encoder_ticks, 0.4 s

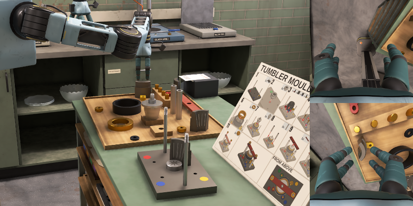R joints 72 32 -69 79 -108 97 -5, 551 -171 105, 0 0 -100, -66 -75 0, 40, tips 19 -28 131, 19 28 131, -19 27 131, -19 -28 131. L joints 101 36 -84 101 -79 100 -24, 453 115 247, 0 0 -100, 0 -100 0, 112, tips 19 66 131, 19 -66 131, -19 -66 131, -19 66 131. Torso joints 775. Base. Camera -589 -1473 576, 64 69 -32, 74 -68 1
2863,2411,1263,2948,822,3152,1986,40,19,-28,131,19,28,131,-19,27,131,-19,-28,131,3193,2463,1088,3199,1147,3185,1775,112,19,66,131,19,-66,131,-19,-66,131,-19,66,131,775,0,0,2048

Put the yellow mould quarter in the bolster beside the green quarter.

2840,2414,1252,2946,809,3125,1983,40,19,-28,131,19,28,131,-19,27,131,-19,-28,131,3193,2463,1088,3198,1147,3185,1775,112,19,66,131,19,-66,131,-19,-66,131,-19,66,131,775,0,0,2048
